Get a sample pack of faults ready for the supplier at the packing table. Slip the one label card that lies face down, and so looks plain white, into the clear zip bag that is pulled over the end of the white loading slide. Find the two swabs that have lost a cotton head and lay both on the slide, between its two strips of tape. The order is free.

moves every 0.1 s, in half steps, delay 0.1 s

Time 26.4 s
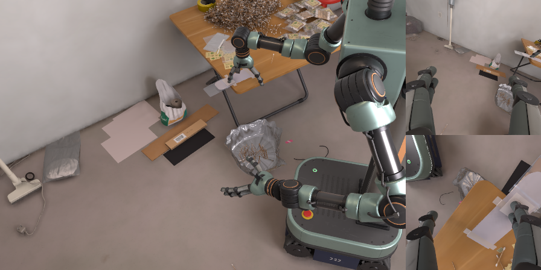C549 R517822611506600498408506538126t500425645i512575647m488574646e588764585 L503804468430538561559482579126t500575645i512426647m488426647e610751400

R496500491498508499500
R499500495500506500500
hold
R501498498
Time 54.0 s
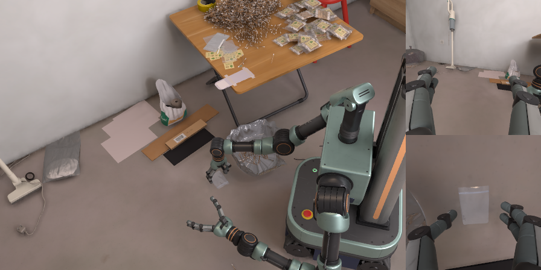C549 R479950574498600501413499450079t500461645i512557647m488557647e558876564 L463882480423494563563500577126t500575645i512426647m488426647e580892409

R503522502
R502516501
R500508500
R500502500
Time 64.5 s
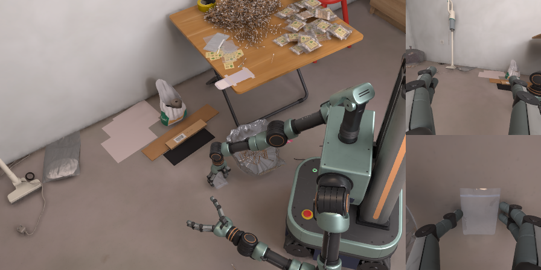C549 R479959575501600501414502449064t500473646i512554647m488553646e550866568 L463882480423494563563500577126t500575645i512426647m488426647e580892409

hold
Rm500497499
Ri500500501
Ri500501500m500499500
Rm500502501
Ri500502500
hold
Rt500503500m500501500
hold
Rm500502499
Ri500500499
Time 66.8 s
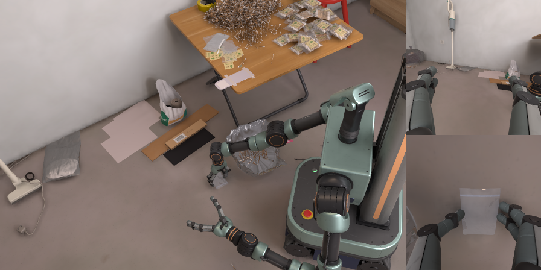C549 R479959575501600501414502449060t500476646i512554647m488551646e550866568 L463882480423494563563500577126t500575645i512426647m488426647e580892409

R506500501
R510498503m500502501
R516498504
R519498506i500498500m500501500
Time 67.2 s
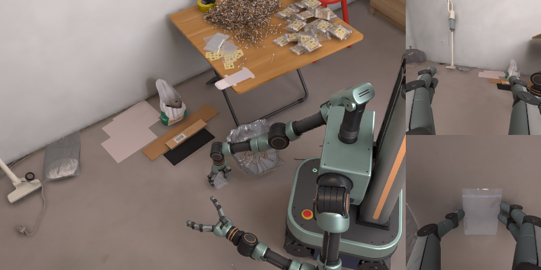C549 R480959576501600501414502449062t500476646i512556647m488554647e552869567 L463882480423494563563500577126t500575645i512426647m488426647e580892409

R521498507
R523500508i500499500
R523500508
R521500507
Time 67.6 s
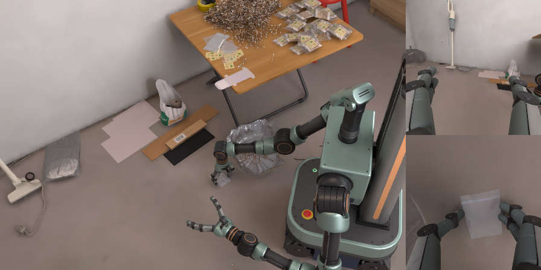C549 R485959577501600501414502449062t500476646i512555646m488554647e559878566 L463882480423494563563500577126t500575645i512426647m488426647e580892409

R519500506501500498500
R518500505i500498500
R514500503i500496501
R511500502i500495501m500499500
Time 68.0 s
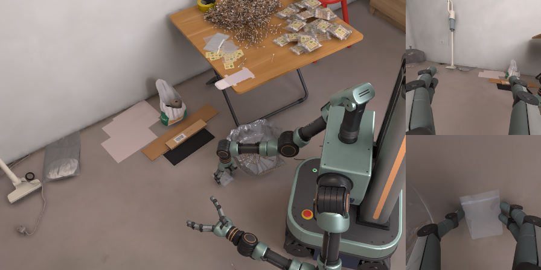C549 R489959579501600502414502449062t500476646i512556646m488555646e564882565 L463882480423494563563500577126t500575645i512426647m488426647e580892409

R506500501i500494501
R502494501i500494501
R497476498i500493500
R492466498i500497500
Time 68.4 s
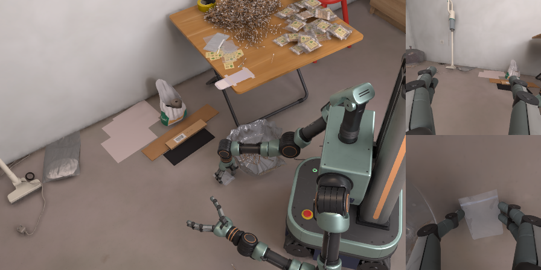C549 R490958579502600502414502449060t500476646i512551647m488554646e565883565 L463882480423494563563500577126t500575645i512426647m488426647e580892409

R495478497i500503499
R498492499i500505500
hold
hold
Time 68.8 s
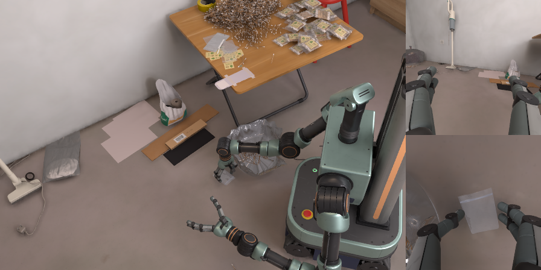C549 R489954579502600502414502449061t500475646i512552647m488554646e565883564 L463882480423494563563500577126t500575645i512426647m488426647e580892409

hold
hold
hold
R493492500499488502500
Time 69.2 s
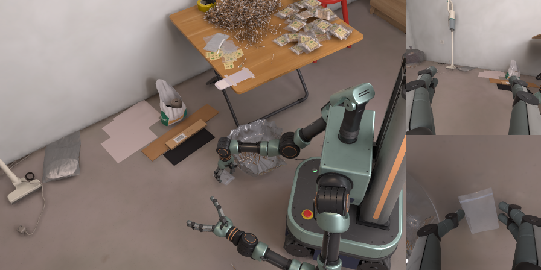C549 R489954579502600502414502449061t500475646i512553647m488554646e565883564 L463882480423494563563500577126t500575645i512426647m488426647e580892409

R486484501499476502500
R482480503499472502500
R483482502499472502500
R490488501501482503500
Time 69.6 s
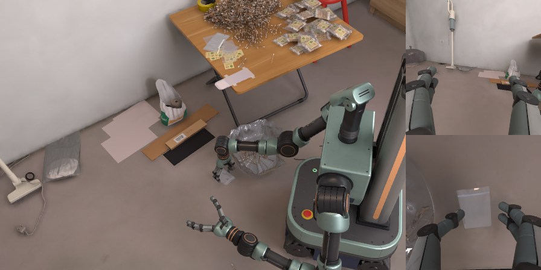C549 R485951579501600501424501435061t500475646i512553647m488554646e563881565 L463882480423494563563500577126t500575645i512426647m488426647e580892409

hold
R500498500
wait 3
Rt500498501i500502500m500501501
Rt500486504i500507500m500506501
Rt500472504i500512500m500511501
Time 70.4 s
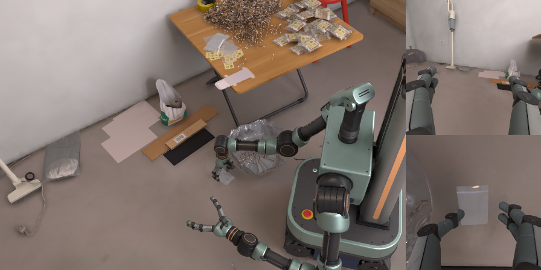C549 R485951579500600502428501431063t500474646i512554647m488555647e562881565 L463882480423494563563500577126t500575645i512426647m488426647e580892409

Rt500458500i500515500m500514500
Rt500464497i500510500m500511500
Rt500479496i500509499m500509499
Rt500488496
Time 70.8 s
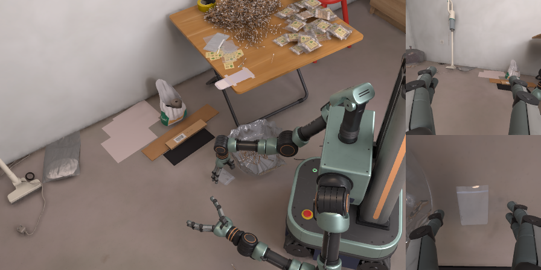C549 R485951579500600502428501431121t500432648i512570647m488570647e562881565 L463882480423494563563500577126t500575645i512426647m488426647e580892409

Rt500494498
Rt500497499
R500500500t500511500i500491500m500491500
R500504500t500513500i500487500m500488500
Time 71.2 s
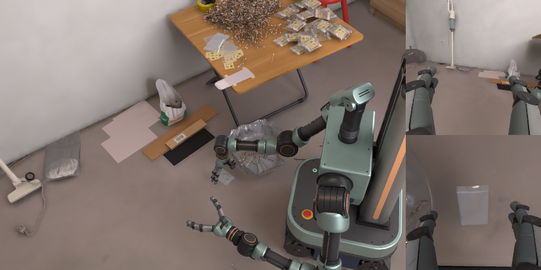C549 R485951579500600502428501431126t500425645i512574646m488574647e562881565 L463882480423494563563500577126t500575645i512426647m488426647e580892409

R500506500t500511500i500488500m500489500
R500506500t500508500i500489500m500489500
R500508500498500499500t500506500i500488500m500489500
R500508500t500506500i500488500m500489500
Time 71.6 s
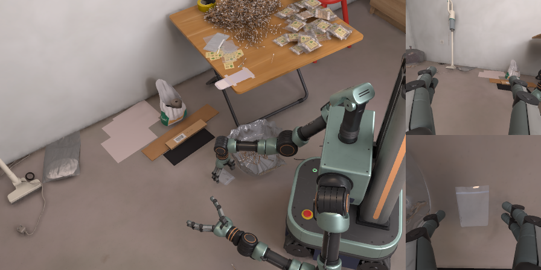C549 R485952579500600501428501431101t500440646i512558647m488558647e562881565 L463882480423494563563500577126t500575645i512426647m488426647e580892409

R500506500t500506500i500495500m500490500
R500506500t500507500i500495500m500496500
R502506501t500507500i500496500m500496500
R502508501t500498500i500497500m500498500
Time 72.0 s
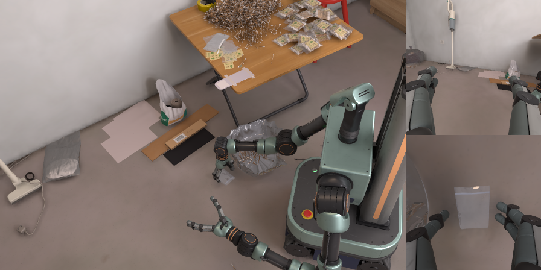C549 R485954579500600501428501431084t500448646i512549647m488548647e561880566 L463882480423494563563500577126t500575645i512426647m488426647e580892409

R500508500t500506500i500491500m500490500
R500508500t500503500i500499500m500499500
Rt500503500m500500499
Rt500501500m500503500
